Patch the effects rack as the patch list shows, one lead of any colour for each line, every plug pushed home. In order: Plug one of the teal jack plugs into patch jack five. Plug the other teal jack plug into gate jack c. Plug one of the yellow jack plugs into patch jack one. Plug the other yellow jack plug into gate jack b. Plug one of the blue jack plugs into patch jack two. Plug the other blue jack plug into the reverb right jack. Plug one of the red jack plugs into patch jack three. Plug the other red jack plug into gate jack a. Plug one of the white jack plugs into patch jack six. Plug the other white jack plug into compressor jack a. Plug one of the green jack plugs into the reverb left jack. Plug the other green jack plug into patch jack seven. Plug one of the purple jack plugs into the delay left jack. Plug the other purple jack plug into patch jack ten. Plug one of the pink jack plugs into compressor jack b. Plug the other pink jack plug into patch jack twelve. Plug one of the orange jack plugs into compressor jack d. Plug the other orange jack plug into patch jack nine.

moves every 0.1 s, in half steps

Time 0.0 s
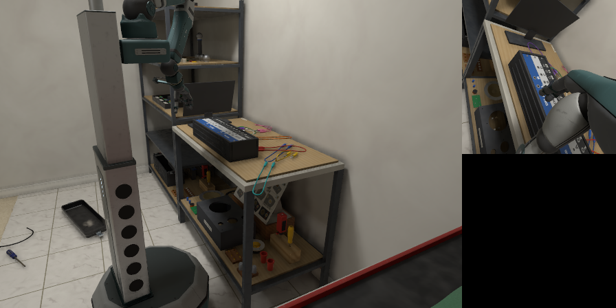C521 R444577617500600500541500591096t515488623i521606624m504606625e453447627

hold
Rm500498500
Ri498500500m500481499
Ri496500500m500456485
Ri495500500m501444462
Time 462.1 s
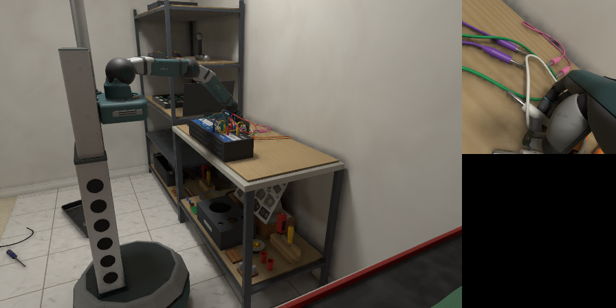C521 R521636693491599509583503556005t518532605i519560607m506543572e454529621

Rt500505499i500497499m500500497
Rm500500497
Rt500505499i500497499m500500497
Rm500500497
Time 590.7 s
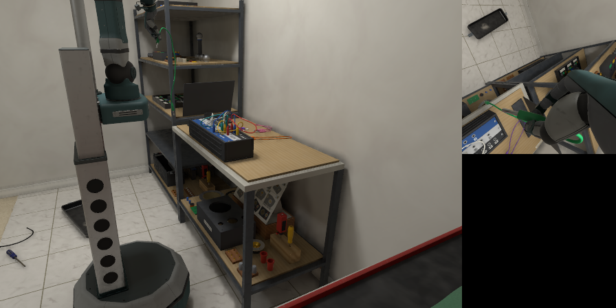C521 R411496661550587499444533576000t516536624i516556625m506545563e392444554

hold
hold
hold
hold
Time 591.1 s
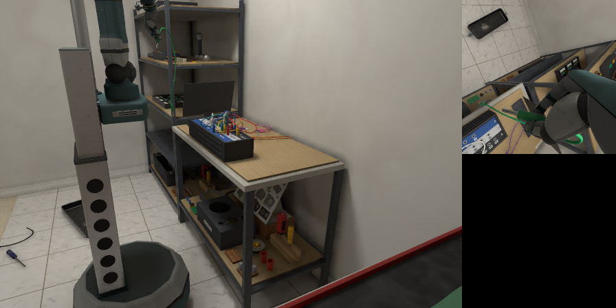C521 R411496661550587499444533576000t516536624i516556625m506545563e392444554

hold
hold
hold
hold
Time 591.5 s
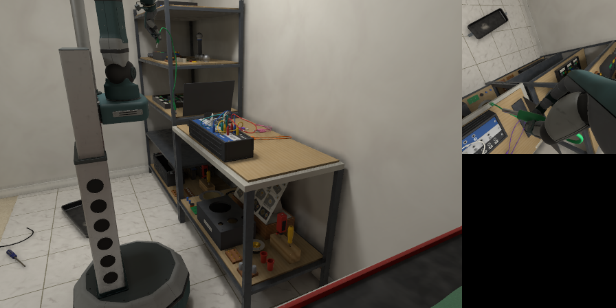C521 R411496661550587499444533576000t516536624i516556625m506545563e392444554

hold
hold
hold
hold
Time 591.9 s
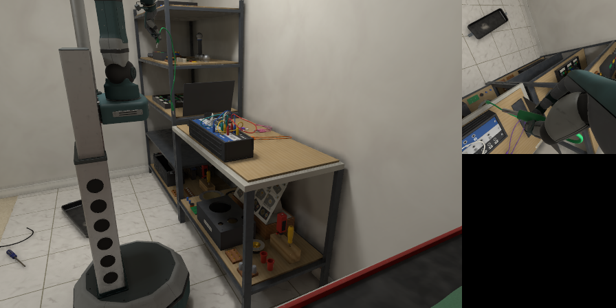C521 R411496661550587499444533576000t516536624i516556625m506545563e392444554

hold
hold
hold
hold
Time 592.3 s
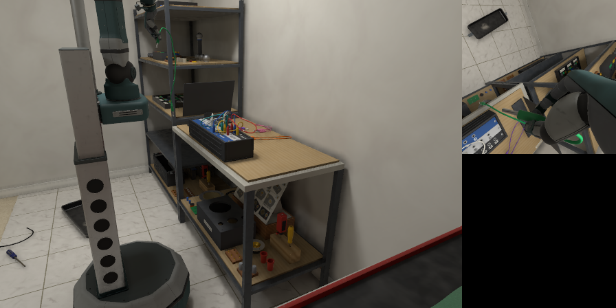C521 R411496661550587499444533576000t516536624i516556625m506545563e392444554

R503532495500498498500
R505566487500496498500
R508586483501496496500
R508590483501496496500
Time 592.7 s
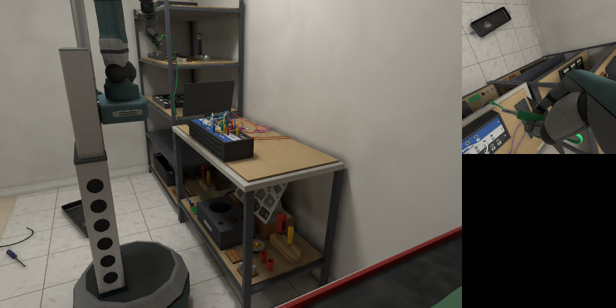C521 R411504660551586500443533575000t516536624i516556625m506545563e391444552

R508594483501496496500
R510596482501496496500
R516598481503498497500
R521600480503502497500
